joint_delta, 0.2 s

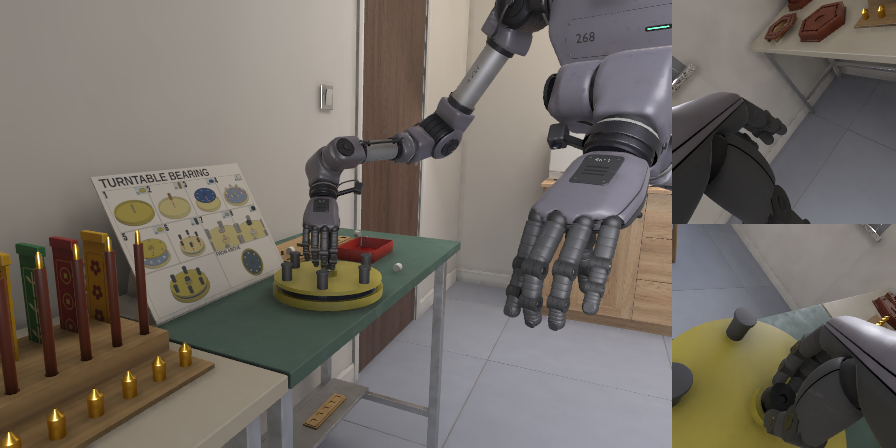R joints -2 37 89 67 -66 -60, 419 -414 73, 0 -2 -100, 61 79 -1, 23, tips 15 29 124, 22 67 125, 5 69 125, -12 63 122, -32 63 109. L joints 23 -12 88 -12 -74 0, 603 194 204, 0 0 -100, -100 0 0, 96, tips 15 12 123, 26 -105 124, 5 -106 125, -16 -106 122, -40 -102 103. Torso joints 573. Base. Camera 1047 419 360, -60 -77 -19, -79 61 1

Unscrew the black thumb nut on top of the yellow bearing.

R635463354517268188486t502521492i499486496m500492498r500500500l500500500 L500500500501499500500 B500500500
